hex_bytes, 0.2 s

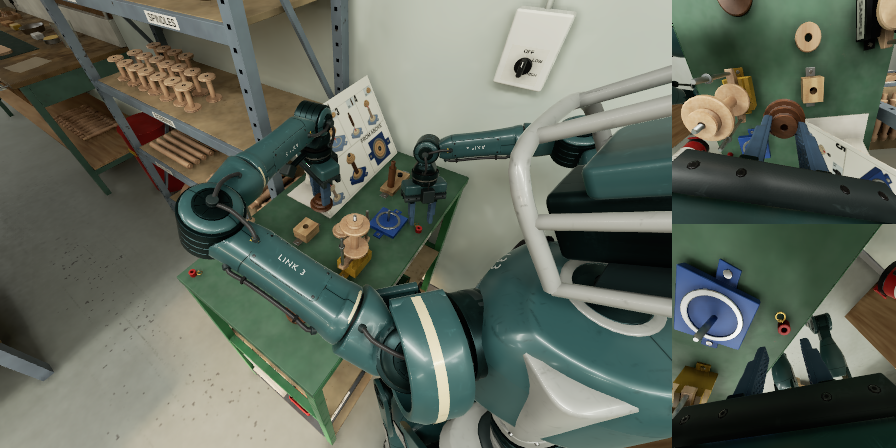R 214 653 595, 3 97 -25, 100 0 10, 42. L -59 516 560, 0 100 2, -57 -2 82, 32. Base. Camera 711, -3 74 67, 100 4 0

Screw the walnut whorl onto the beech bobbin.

8008008008008008009D77635F36527FE7FD916FC9800800800
